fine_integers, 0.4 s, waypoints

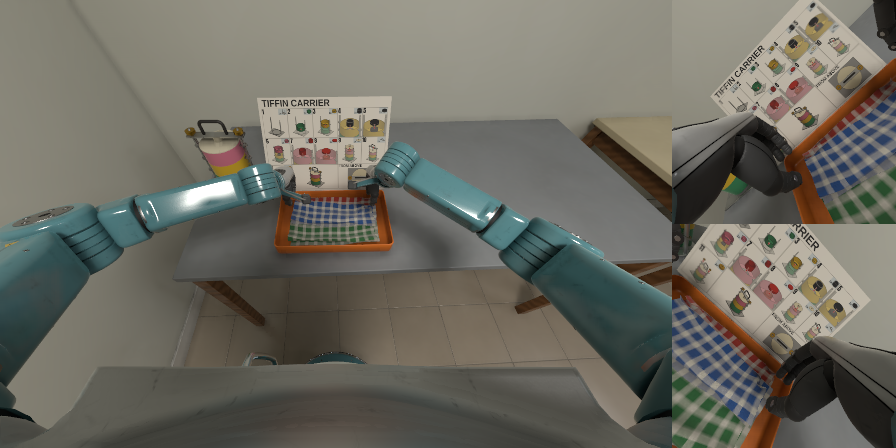R 572 -104 116, -4 0 -100, 100 1 -4, 29, tips 15 24 124, 21 69 125, 4 69 125. L 569 133 121, 14 0 -99, -99 -1 -14, 28, tips 15 -25 124, 21 -68 126, 4 -68 126. Base. Head 0 55. Camera 127 0 611, 57 0 -82, 0 -100 0
57151,-10401,11641,-21941,-22156,462,2947,1478,2448,12414,2091,6891,12536,413,6901,12531,56931,13347,12122,-21537,21386,-1553,2809,1491,-2537,12447,2124,-6845,12565,388,-6847,12567,0,0,0,8,9613

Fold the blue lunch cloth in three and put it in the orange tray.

53507,-11885,13978,-22727,-22930,-1436,4125,1470,1729,12412,2093,7648,12538,411,7658,12533,53268,14772,14270,-21515,21361,-1584,3760,1486,-1875,12447,2127,-7434,12579,386,-7432,12568,0,19,1,8,9597
